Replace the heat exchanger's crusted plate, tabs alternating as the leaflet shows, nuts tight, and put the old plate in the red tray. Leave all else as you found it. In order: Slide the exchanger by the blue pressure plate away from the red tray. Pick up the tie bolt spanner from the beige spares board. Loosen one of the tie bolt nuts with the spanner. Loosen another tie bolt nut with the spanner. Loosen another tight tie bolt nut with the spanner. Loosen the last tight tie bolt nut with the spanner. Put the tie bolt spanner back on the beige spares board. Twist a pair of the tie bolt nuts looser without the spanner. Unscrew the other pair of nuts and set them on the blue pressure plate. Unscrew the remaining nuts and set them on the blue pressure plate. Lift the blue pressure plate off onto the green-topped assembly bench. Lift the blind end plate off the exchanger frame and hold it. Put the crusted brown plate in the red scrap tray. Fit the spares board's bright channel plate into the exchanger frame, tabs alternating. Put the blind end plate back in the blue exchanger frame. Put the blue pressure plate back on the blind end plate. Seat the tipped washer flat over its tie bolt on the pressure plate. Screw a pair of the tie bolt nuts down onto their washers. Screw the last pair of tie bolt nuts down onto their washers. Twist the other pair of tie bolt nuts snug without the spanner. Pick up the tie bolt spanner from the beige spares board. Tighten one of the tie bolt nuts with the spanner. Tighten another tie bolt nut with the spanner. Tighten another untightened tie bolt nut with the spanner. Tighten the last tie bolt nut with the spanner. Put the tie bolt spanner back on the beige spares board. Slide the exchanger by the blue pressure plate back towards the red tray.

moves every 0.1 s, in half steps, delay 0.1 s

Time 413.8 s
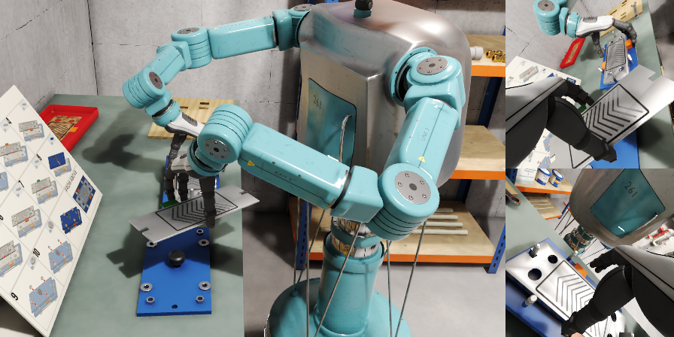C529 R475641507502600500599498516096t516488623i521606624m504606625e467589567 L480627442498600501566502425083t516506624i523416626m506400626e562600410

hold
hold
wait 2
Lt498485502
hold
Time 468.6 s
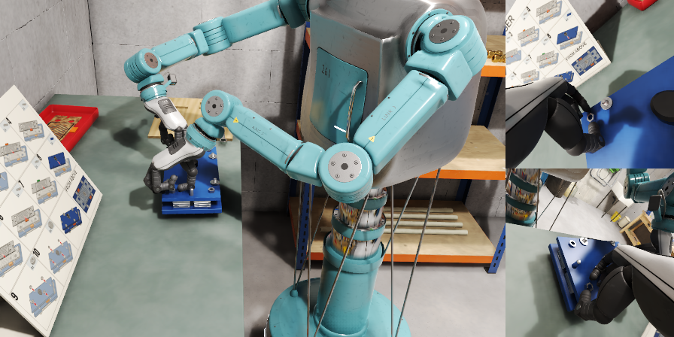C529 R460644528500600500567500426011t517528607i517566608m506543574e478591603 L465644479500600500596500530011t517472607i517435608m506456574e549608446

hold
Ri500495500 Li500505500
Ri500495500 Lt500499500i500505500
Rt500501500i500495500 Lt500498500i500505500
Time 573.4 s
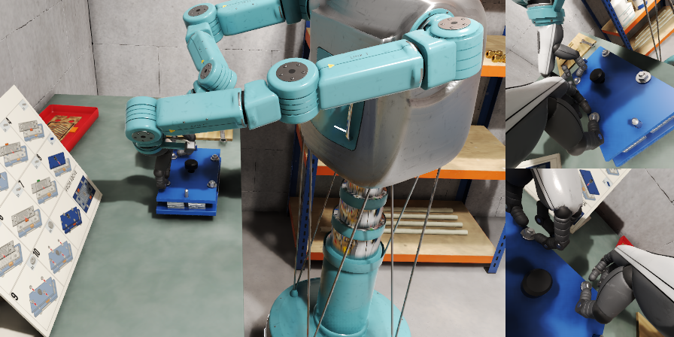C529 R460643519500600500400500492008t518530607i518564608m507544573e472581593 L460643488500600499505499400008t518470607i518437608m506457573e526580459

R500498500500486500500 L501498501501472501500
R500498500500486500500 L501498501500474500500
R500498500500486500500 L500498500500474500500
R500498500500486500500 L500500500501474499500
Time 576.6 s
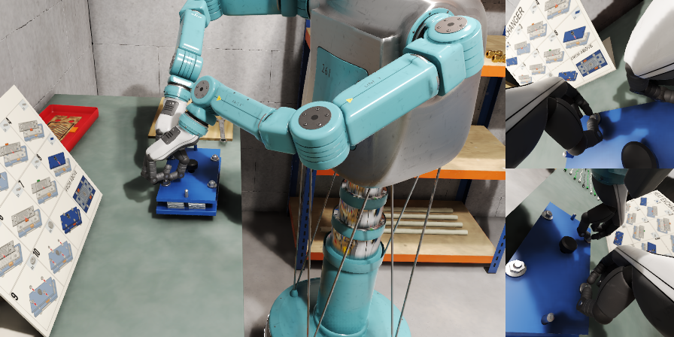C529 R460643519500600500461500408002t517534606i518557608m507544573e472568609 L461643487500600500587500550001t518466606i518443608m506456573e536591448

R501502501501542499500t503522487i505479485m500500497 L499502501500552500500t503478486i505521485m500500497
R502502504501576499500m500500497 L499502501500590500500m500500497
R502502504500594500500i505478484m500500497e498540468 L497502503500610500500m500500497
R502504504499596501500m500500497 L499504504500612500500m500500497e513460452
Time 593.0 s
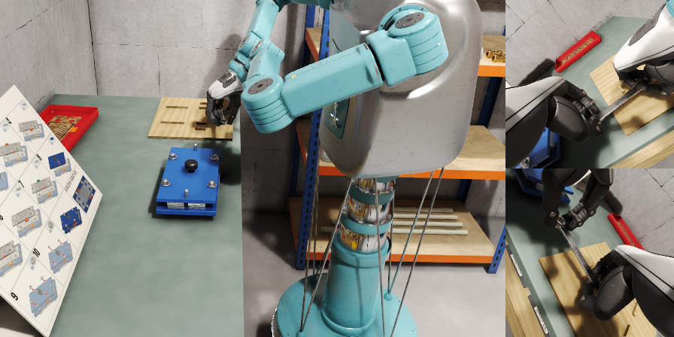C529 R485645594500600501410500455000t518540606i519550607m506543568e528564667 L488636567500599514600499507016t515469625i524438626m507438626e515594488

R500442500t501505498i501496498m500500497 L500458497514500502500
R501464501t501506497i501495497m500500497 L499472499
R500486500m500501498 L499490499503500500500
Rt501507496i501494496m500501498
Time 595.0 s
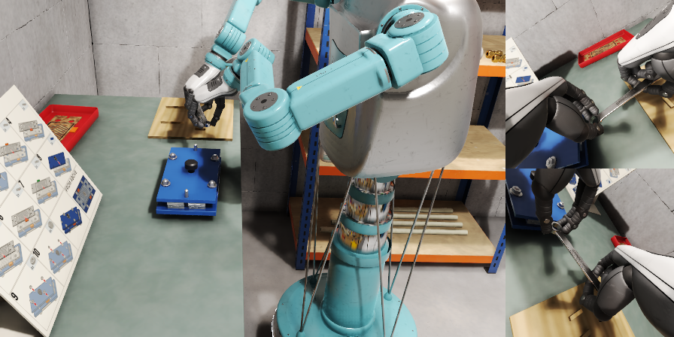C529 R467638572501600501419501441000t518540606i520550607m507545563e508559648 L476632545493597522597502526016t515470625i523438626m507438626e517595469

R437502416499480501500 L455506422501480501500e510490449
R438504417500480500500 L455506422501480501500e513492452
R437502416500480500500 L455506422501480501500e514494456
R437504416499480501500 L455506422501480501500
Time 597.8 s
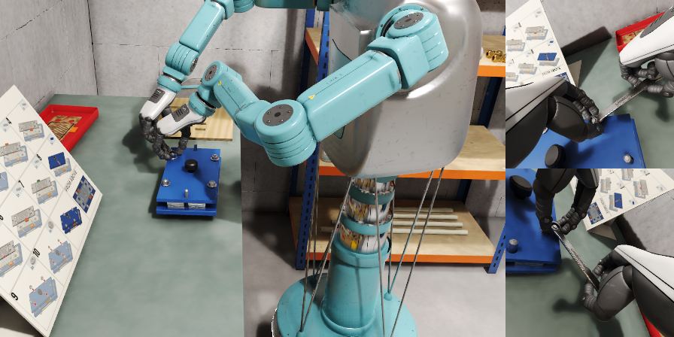C529 R446646544500600501432501426000t517540606i519551607m507544565e494561615 L460639519492597521589498545016t515470625i523438626m507438626e521593455

Rm500501498
hold
hold
Rm500500499 Lm499500500
Lt500500499m499500500
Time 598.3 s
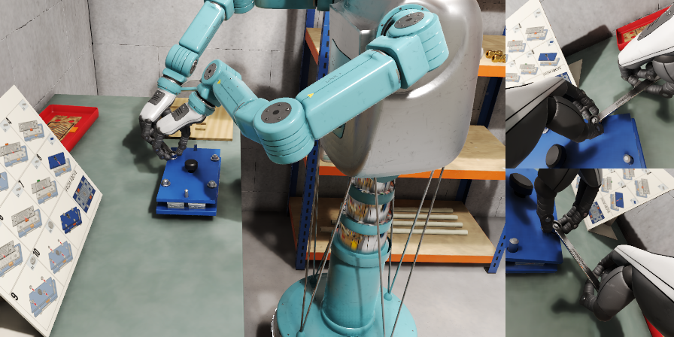C529 R446646543500600501433501426000t517540606i519550607m507545563e494562615 L460639519492598520589498546016t515470625i523438626m507438625e520593456

Lt500501500i500499500m500499500
Lt500502500i500498500
Lt500502500i500497500m501497500
Lt500503500i500497500m500496500
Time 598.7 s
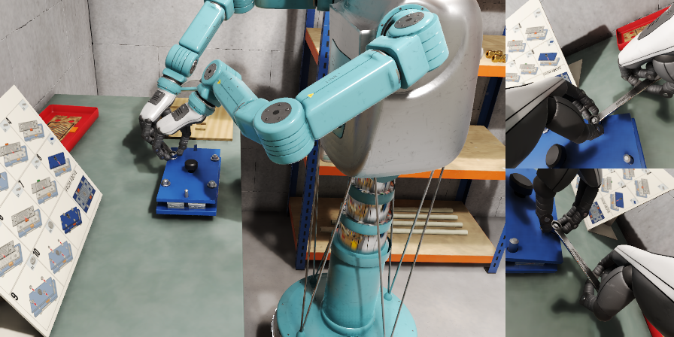C529 R446646543500600501433501426000t517540606i519550607m507545563e494562615 L460639519492598520589498546019t515471625i523436626m507438625e520593456

Lt500506500i500494500m500493500
Lt500510500i500490500m500487500
Lt500508500m500486500
Lm500491500
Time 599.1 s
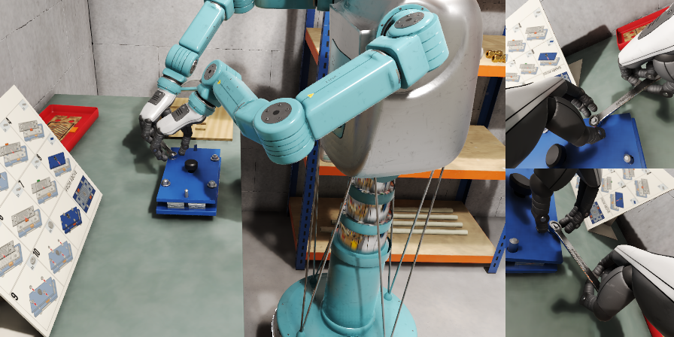C529 R446646543500600501433501426000t517540606i519550607m507545563e494562615 L460640519492598520589498546038t515479625i523427626m507426625e520593455

Lm500499500
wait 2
L500498500
L500496500
L500486500
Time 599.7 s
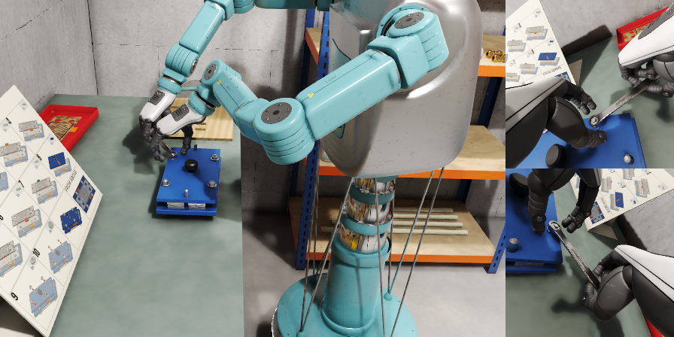C529 R446646543500600501433501426000t517540606i519550607m507545563e494562615 L460639519492598520589498546041t515481625i523425626m507425625e520593455

L500474500499504499500
L504462496496524502500
L507456490494546503500
L509466487495562506500
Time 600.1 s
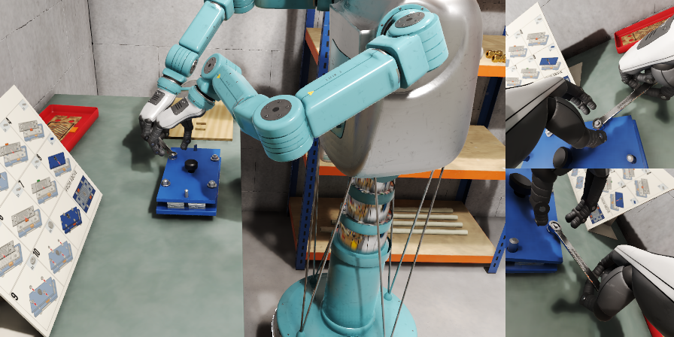C529 R446646543500600501433501426000t517540606i519550607m507545563e494562615 L460634518494598519593499536041t515481625i523425626m507425625e521589451

L511482486493570507500e524468437
L515496484493576507500
L515496481495578509500
L516498483496582510500
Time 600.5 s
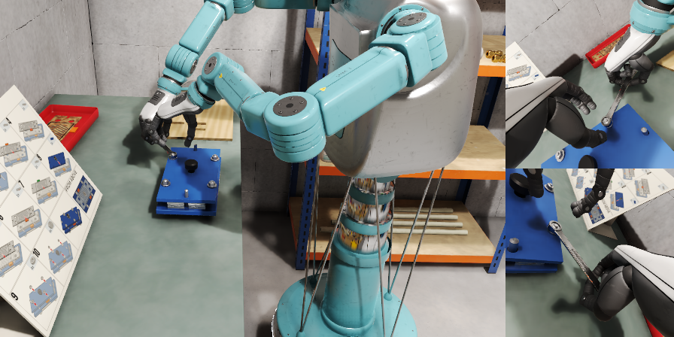C529 R446647543500600501433501426000t517540606i519550607m507545563e494562615 L463630515498599516599505486041t515481625i523425626m507425625e526583438

L516498483499584510500
L515500481500580511500e516458466
L512500481502572510500
L511500483502568510500
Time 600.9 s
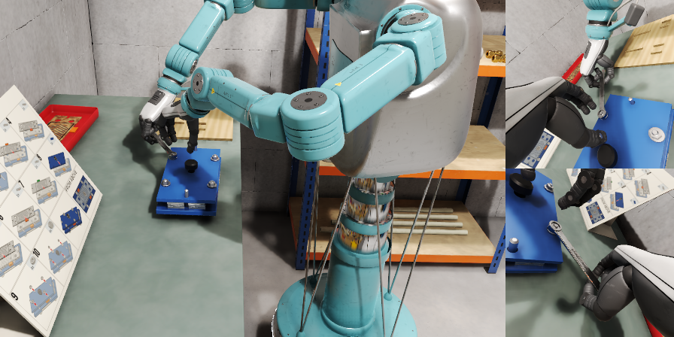C529 R446647543500600501433501426000t517540606i519550607m507545563e494562615 L467630511499599515575511435041t515481625i523425626m507425625e530576431

L511500483503568508500
L512500484506570508500
L515500484507576510500
L515502484507578510500
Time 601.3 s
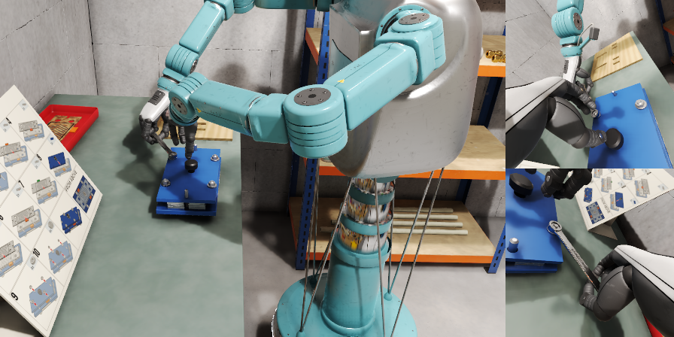C529 R446646543500600501433501426000t517540606i519550607m507545563e494562615 L469630508501598518535517408041t515481625i523425626m507425625e530579433

L515502484509578508500
L512504484510574507500
L511506486509568505500
L508510488507560504500e459496555
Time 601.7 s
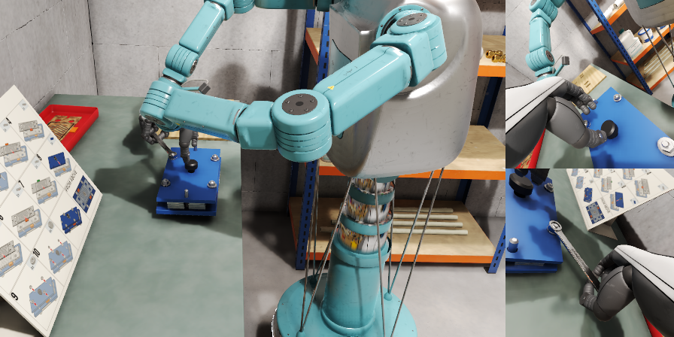C529 R446646543500600501433501426000t517540606i519550607m507545563e494562615 L472630504507597523482524405041t515481625i523425626m507425625e523583442

L505520494504538501500
L503530497
L501534499
L501530499
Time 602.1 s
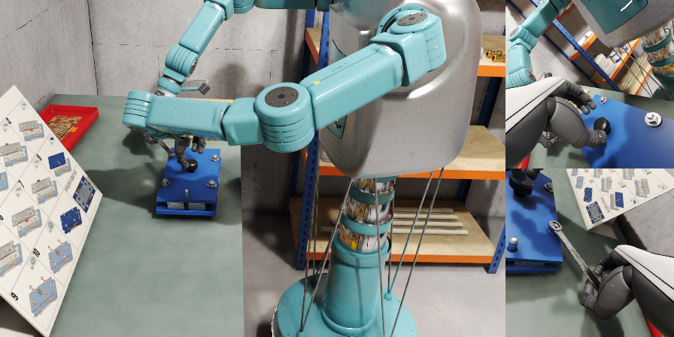C529 R446646543500600501433501426000t517540606i519550607m507545563e494562615 L473635503511596524461527412041t515481625i523425626m507425625e520584448

L500520500
hold
hold
hold
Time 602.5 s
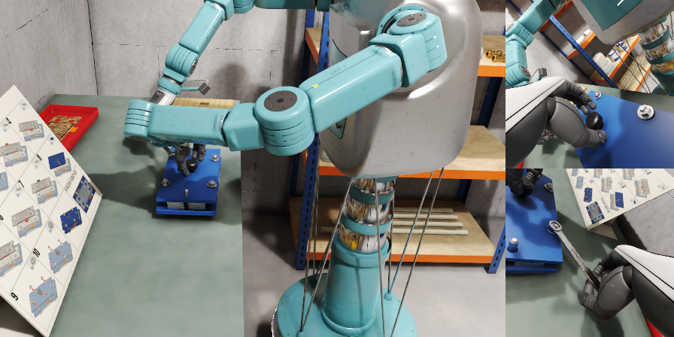C529 R446646543500600501433501426000t517540606i519550607m507545563e494562615 L473638503511596524462526412041t515481625i523425626m507425625e520585449

hold
Lt500496500i500503500m500502501
Lt500494500i500506500m500504501
Lm500505500
Lt500495500i500506500m500506500
Lt500495500i500506500m500506500
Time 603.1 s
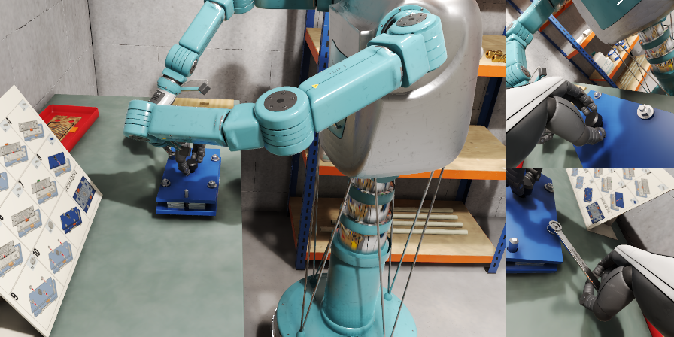C529 R446646543500600501433501426000t517540606i519550607m507545563e494562615 L473638503511596524462526412030t515475625i523431626m507430626e520585449

Lt500495500i500506500m500506500
Lt500500499i500506500m500501500
Lt501485496i499507498m499507497
Lt503470489i498514495m499514494
Lt505459481i497519492m499520491
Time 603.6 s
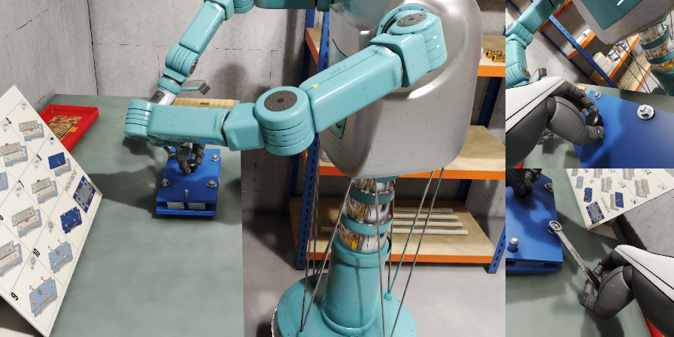C529 R446646543500600501433501426000t517540606i519550607m507545563e494562615 L473638503511596524462526412023t516473624i524436626m506433625e520585449

hold
Lt504461482i497520492m499520491
hold
hold
L499500501
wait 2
L499508501
R501502501 L500516503
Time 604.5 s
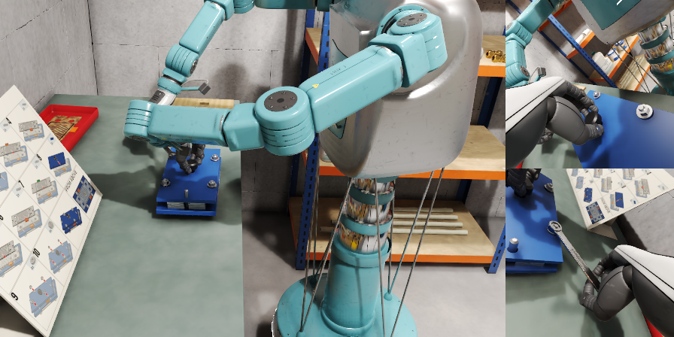C529 R446646543500600501433501426000t517540606i519550607m507545563e494562615 L473638503511597524461526412021t516471624i523436625m506433625e520585449

R510506507500510500500 L500522503500500500500
R520508511500520500500 L499528501
R526506511500526500500 L499532501
R524504509500528500500 L500536503
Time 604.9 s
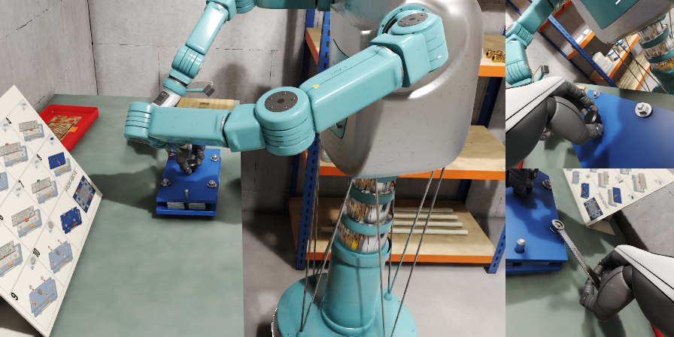C529 R450647545500600501425501434000t517540606i519550607m507545563e495563618 L473639503510596524461526412020t516470624i524436625m505433625e520586450

R524502509500528500500 L500538503
R526502508500528500500 L500540503
R526502505500528500500e502506504
R526502502500528500500 L503540503
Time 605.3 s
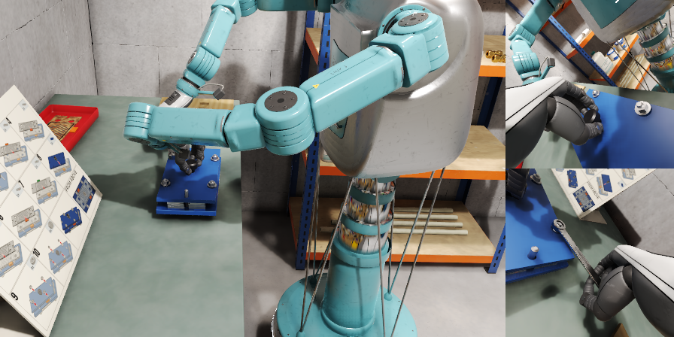C529 R456647547500600501413500451000t517540606i519550607m507545563e496566621 L473639503510597524461526412020t517468623i524434626m505433625e519586450

R527500501500526500500 L502540504
R527502501499526499500
R525500499499526499500t501502499i501498499m500501498 L499538504
R527502498500528500500t500501499i500499499m500500501 L497538506
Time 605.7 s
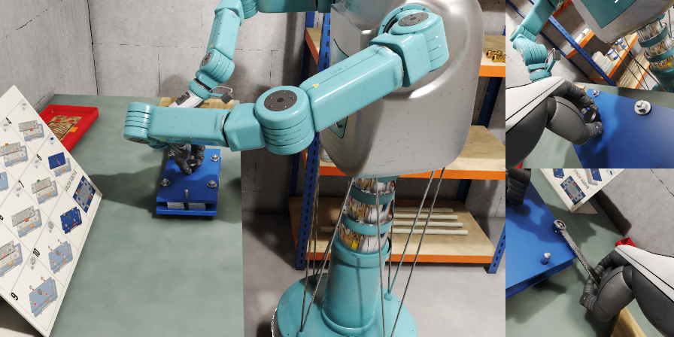C529 R462647547500600500405500468000t518540606i520551607m507545562e496568621 L473639503510597524461526412019t517467623i524434626m505432625e519586451

R527502495500528500500m500499503 L497538506
R525502494501526499500t500501499i500499499m500498505 L497538506
R525502494501526499500 L495538506
R524502492500524500500m500500503e496506472
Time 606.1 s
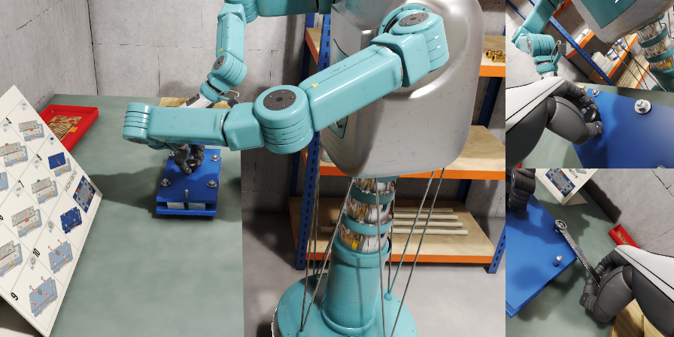C529 R468647546500600500401500488000t517540606i519552608m507544566e495571617 L472640502511597524460526412019t518467622i525433626m505432625e519586451

R514502494500516500500e497502480
R503502497i500497499
hold
hold
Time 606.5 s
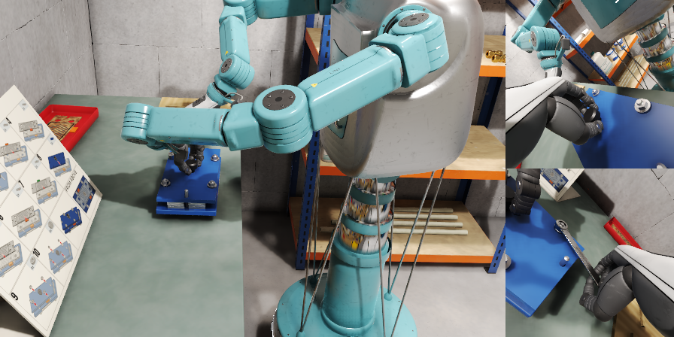C529 R470647545500600500400500495000t517540606i519552608m507544567e495571615 L472640502511597524460526412019t519466622i525432626m505432625e519586452

R500502497500504500500 L496536510
R506502497500508500500 L495536511500496500500
R507504496500510500500t501502499i501496498
R506504497500512500500
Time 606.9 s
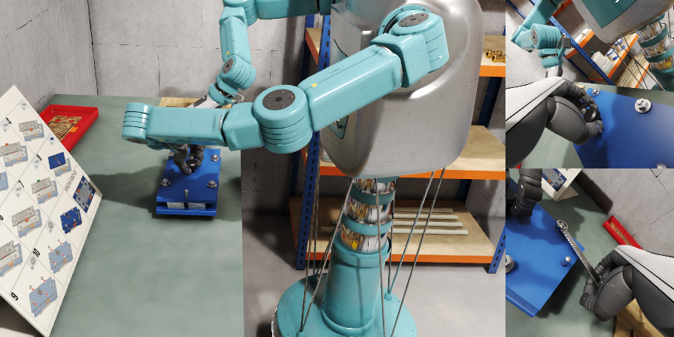C529 R472647545500600500400500499000t517540606i519552608m507544567e495572613 L472640503511597523461526412019t519466622i525432626m505433625e519586452

R506504497500512500500
R508504497501510499500
Rm500499501
Rt500502500
